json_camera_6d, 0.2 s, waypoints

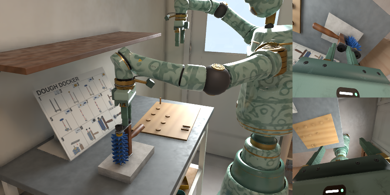R 190 -311 1337, 1 93 36, 36 -34 87, 110. L -69 78 836, 1 94 35, -18 35 -92, 33. Base. Camera 552, -1 -93 -36
{"right": {"position": [0.190, -0.311, 1.337], "rotation": [-0.932, -0.121, 0.341, 0.362, -0.338, 0.869], "gripper": 0.110}, "left": {"position": [-0.069, 0.078, 0.836], "rotation": [0.983, 0.051, -0.177, -0.184, 0.347, -0.920], "gripper": 0.033}, "base": [0.000, 0.000, 0.000]}

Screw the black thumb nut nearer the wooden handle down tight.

{"right": {"position": [0.190, -0.311, 1.337], "rotation": [-0.932, -0.121, 0.341, 0.362, -0.337, 0.869], "gripper": 0.110}, "left": {"position": [-0.070, 0.077, 0.836], "rotation": [0.953, -0.122, 0.278, 0.304, 0.332, -0.893], "gripper": 0.033}, "base": [0.000, 0.000, 0.000]}
